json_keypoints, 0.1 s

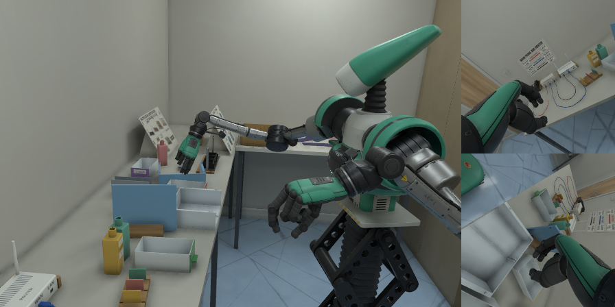R 580 -384 213, 35 -30 -89, 17 95 -25, 22, tips 15 28 124, 24 66 125, 7 65 125, -10 40 66, -21 39 60. L 379 429 373, 34 -3 -94, -93 9 -34, 26, tips 15 -26 125, 23 -67 125, 7 -67 125, -10 -41 66, -22 -39 59. Base. Camera 578 1067 719, -12 -95 -29, -99 11 4
{"right": {"points": [537.6, -347.9, 319.3, 576.4, -403.7, 218.2, 583.3, -363.5, 207.4], "thumb": [15.3, 28.1, 124.1], "index": [23.7, 65.5, 125.2], "middle": [6.8, 65.0, 125.1], "ring": [-9.8, 40.4, 65.8], "little": [-21.4, 38.8, 60.0]}, "left": {"points": [337.5, 432.5, 485.2, 357.2, 431.4, 364.6, 400.4, 427.4, 380.5], "thumb": [15.3, -26.0, 124.8], "index": [23.5, -67.4, 125.2], "middle": [6.7, -67.2, 125.2], "ring": [-9.8, -40.6, 65.9], "little": [-21.5, -39.0, 59.3]}, "base": [0.0, 0.0, 0.000]}

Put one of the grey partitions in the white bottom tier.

{"right": {"points": [538.1, -349.9, 318.4, 576.8, -405.6, 217.2, 583.8, -365.3, 206.5], "thumb": [15.4, 27.9, 124.2], "index": [23.5, 65.7, 125.2], "middle": [6.8, 65.2, 125.1], "little": [-21.3, 38.8, 60.1]}, "left": {"points": [338.1, 430.4, 485.8, 357.6, 429.5, 365.1, 400.9, 425.5, 381.1], "thumb": [15.4, -26.1, 124.8], "index": [23.7, -66.8, 125.5], "middle": [6.8, -67.4, 125.3], "ring": [-9.8, -40.7, 66.0], "little": [-21.3, -38.9, 59.3]}, "base": [4.1, -43.8, 0.048]}
